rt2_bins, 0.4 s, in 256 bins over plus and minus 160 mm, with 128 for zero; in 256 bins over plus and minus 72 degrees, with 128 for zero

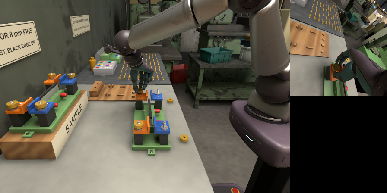R 507 -175 103, 1 0 -100, -50 -87 -1, 30, tips 16 24 124, 24 69 126, 6 69 125, -10 43 56, -22 42 51. Base. Camera 502 531 408, -3 -90 -44, -100 2 1

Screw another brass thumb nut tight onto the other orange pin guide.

0 128 129 128 128 128 211 168 128 128 128 128 129 128 128 128 128 128 128 131 128 126 131 128 128 128
